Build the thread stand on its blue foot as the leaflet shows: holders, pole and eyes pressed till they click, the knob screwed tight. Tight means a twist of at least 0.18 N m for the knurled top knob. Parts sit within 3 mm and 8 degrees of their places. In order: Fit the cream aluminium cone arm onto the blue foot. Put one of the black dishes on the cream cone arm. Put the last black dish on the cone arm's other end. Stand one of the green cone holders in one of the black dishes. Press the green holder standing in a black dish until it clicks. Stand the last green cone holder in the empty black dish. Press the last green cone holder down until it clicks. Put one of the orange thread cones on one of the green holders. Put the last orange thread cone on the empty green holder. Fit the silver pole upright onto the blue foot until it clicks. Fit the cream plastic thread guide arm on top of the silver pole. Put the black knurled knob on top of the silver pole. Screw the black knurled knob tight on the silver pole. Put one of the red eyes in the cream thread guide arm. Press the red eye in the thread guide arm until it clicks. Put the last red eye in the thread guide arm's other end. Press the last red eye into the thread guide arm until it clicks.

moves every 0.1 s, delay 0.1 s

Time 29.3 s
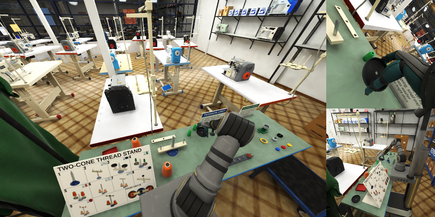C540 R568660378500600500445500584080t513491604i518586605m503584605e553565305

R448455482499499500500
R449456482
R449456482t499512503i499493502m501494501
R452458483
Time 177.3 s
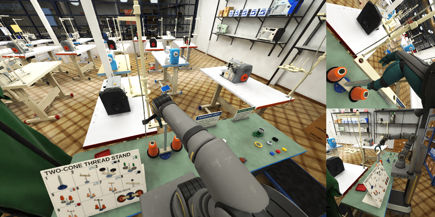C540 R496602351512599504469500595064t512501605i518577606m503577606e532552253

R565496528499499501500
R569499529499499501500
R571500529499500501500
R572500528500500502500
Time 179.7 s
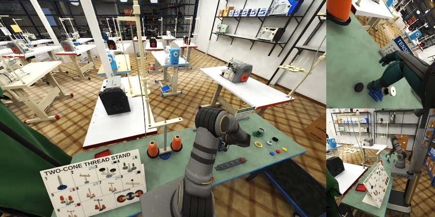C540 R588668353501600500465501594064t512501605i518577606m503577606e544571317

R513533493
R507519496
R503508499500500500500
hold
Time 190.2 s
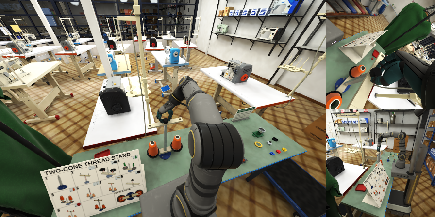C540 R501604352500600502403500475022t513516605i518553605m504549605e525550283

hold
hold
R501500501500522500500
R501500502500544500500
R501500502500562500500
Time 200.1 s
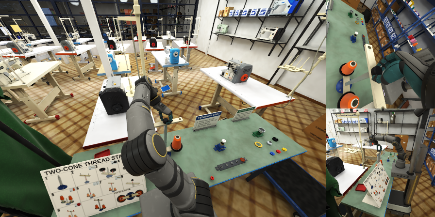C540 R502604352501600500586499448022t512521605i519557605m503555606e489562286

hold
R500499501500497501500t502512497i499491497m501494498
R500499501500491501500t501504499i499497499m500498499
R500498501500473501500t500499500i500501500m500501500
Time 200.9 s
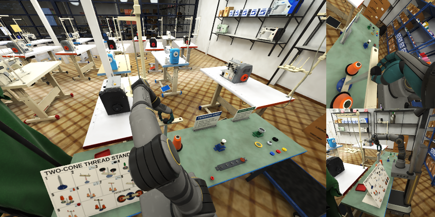C540 R503603351500600501600500497027t513519605i519560606m503558606e500554274

R500503502499436499500t500496500i499505500e522496449
R500502501499433499500i499503500
R500499500500430500500i499500500
R501498500500429500500m501500500
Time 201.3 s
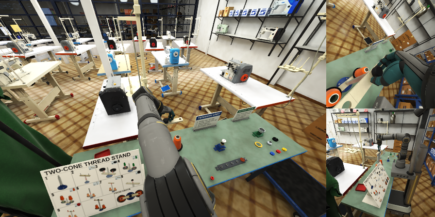C540 R502604352500600499578501562036t512515605i518564606m503564606e507553259

R501498500501429501500
R501498501501429500500
R501499501501429500500
R501499502501429500500
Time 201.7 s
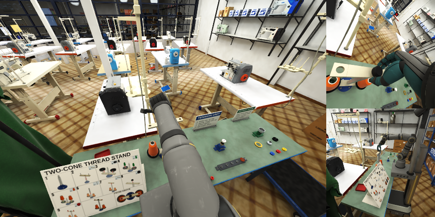C540 R502603351500600499513501599036t512515605i517563606m504564606e519553249

R501500502501430500500
R501500502501430501500
R501501502501429500500
R501501503501429501500
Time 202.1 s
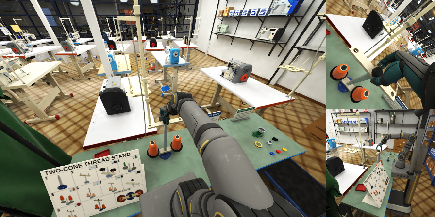C540 R502603351500600499442501582036t512515605i517563606m504564606e532551255

R501500503501429501500
R501500503502429501500
R501499502502429501500
R501499502501428501500
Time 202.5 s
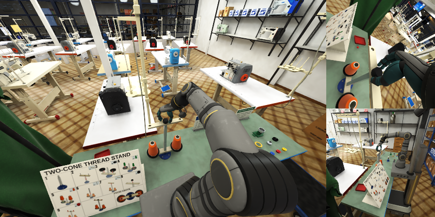C540 R502603351501600499402501520036t512515605i517563606m504564606e531549272

R500500501501428501500
R500501501500429501500
R500502500499429501500
R500502500499441501500
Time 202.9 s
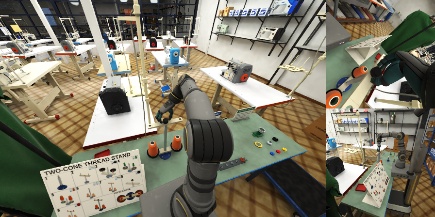C540 R502604352501600501416501446036t512515605i517563606m504564606e520551290

R500501500499461501500
R500500500499480501500
hold
hold
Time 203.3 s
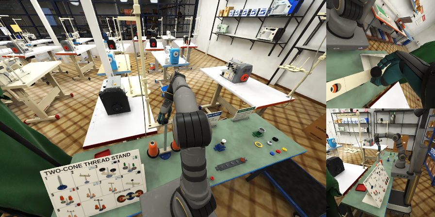C540 R502604352500600500438500421036t512515605i517563606m504564606e517554296

hold
hold
R501500501500502500500t500505500i500494500m500494500
R501500501500504500500
R501500501500508500500t500505500i500494500m500494500
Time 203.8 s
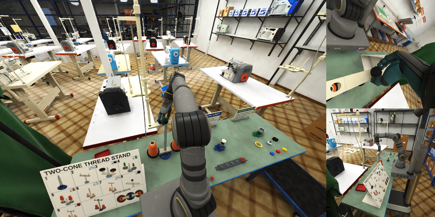C540 R502604352500600500438500422029t513518605i517559606m504560606e517554296

R500500500500515500500t500500499i500494500m500494500
R500500500500533499500t500499500i500499500m500494500
R500500500500551499500m500493499
R501500500500565500500t501501500i500497499m500498499
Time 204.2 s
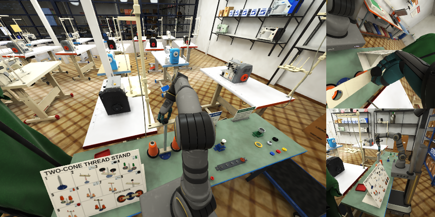C540 R502604352501600500418501442026t512517605i518557606m504554606e520552292

R501499501500572501500t501507499i500492498m500497498
R501499501500575501500t502514497i500489497m500495497
R501499501500576501500t502517496i500488497m500493497
R501499500500576501500e527504432
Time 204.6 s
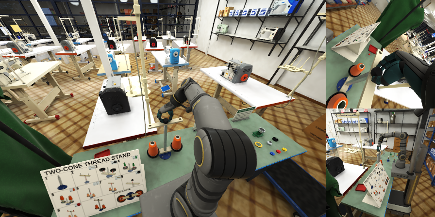C540 R502604352501600499401501516023t511519604i518555605m503554605e530549273

R501499500501576501500t503516496
R501499500501576500500i499488496m500493497
R501499499502576500500
R500498499502576500500
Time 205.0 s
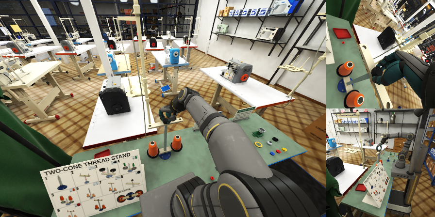C540 R502604352500600498444502582022t511520604i518555606m503555605e532551255

R500499499502576500500
R500499499501576499500
R500499500501577499500
R499499500501577499500e451501519
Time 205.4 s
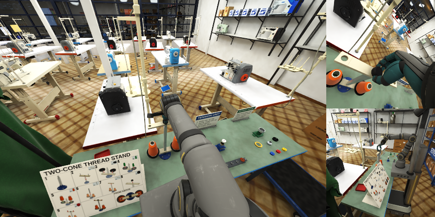C540 R502604351499600499520502598022t511521604i519556606m503555606e518553250

R499499500501577499500
R499499500501574498500t505514497i498486496m501491497
R499500500500571498500
R499499500501560499500
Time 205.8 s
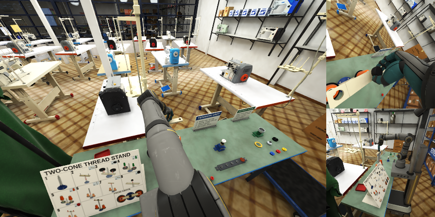C540 R502605352500600499584500554022t512520604i517556606m503555605e509552262

R499498500501547500500e516494552
R499497500501536500500
R498497500501530500500
R498498500500528500500t501515496
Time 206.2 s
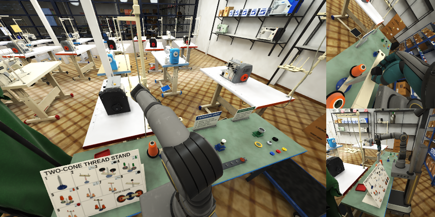C540 R503604352500600500599500511022t513520604i517556606m503554606e509551275

R498499500500526500500
R498499501499519501500
hold
hold
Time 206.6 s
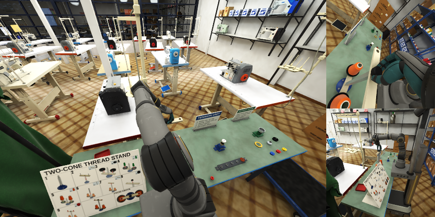C540 R503604352500600500599500488022t513520604i517556606m503554606e500554277

hold
hold
R498499501500500500500
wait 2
R500500501500500500500t500514496i500485495m501493497
hold
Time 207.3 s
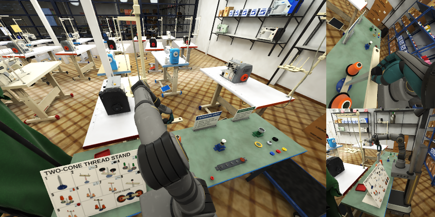C540 R503604352501600501599499486022t512519604i517555606m504554605e499554278

hold
hold
R500500501500500500500
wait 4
R499499501499496500500t500508498i500493498m500497499
R498498501499492501500t500501500i500500501m500500501
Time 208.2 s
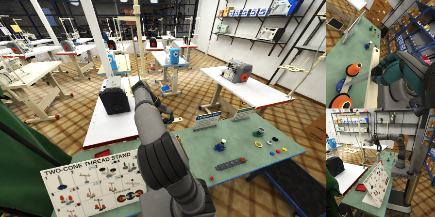C540 R503604352501600501599499486023t512519604i517555606m504554605e499554278

R497497501499484501500t500499500i500501500m500501500
R498496500499477501500t500498500i500501500m500501500
R499498501499471500500t500497500i500501499m500502499
R499499501499468500500t500496500i500501499m500502499e530491484
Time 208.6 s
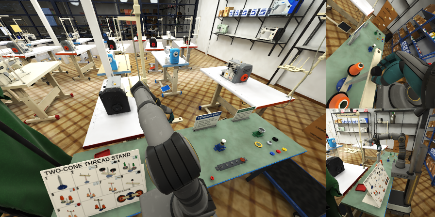C540 R503603351500600501600500506028t512517604i517559606m503557606e507551275

R499501502499461500500t500496500i500505499m500508499e507499466
R499500501499450500500t500499500i500505499m500508499
R500498500500440500500
R501496500501433501500t501501500i500501500m500501500
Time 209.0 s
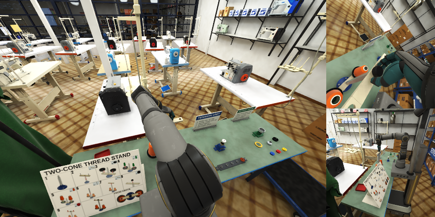C540 R502604352500600499586500552037t512515604i518564605m503564605e509552263

R502496500501431501500
R502497501501430501500
R502498501501430500500i500499500
R501499502501430500500
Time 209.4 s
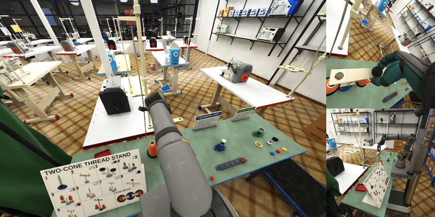C540 R502603351500600499528501596036t513515604i517564605m503564605e517553250

R501500502501430500500
R502500502501430500500
R502500502501430500500e535493527
R502500502501430500500
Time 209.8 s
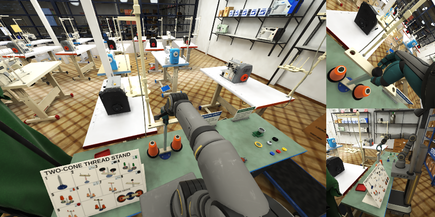C540 R502603351500600499455501589035t513515604i517563605m503564605e531552253

R501500503501430501500
R501500503501429501500
R501500503501429501500
R500500502501429501500
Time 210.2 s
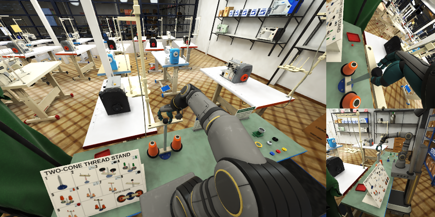C540 R502603351501600499406501535035t513515604i517563605m503564605e532549268

R500500502501429501500
R500500501501429501500
R500501501500430501500
R500502500499430501500
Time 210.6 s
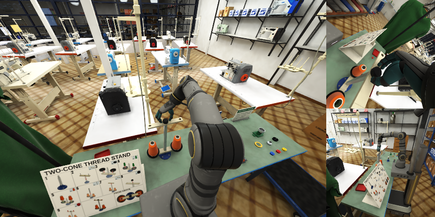C540 R502604352501600501408501461035t513515604i517563605m503564605e522550287

R500502500499443501500
R500501500499463501500
hold
hold
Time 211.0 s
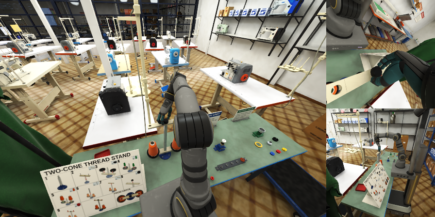C540 R502604352500600500437500422035t513515604i517563605m503564605e517554296

hold
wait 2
R501500501500502500500t500504500i500495500m500495500
R501500501500504500500
R501500501500508500500t500504500
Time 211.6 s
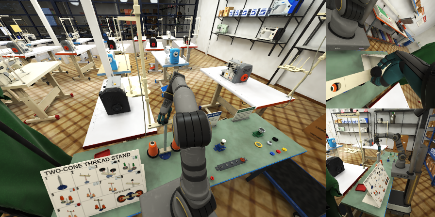C540 R502604352500600500438500422031t513517604i517561605m503561605e517554296

R500500500500515500500t500504500i500496500m500495500
R500500500500532500500t500499500i500496500
R500499500500551500500i500501500m500496500
R501499500500565500500i500501500m500495500
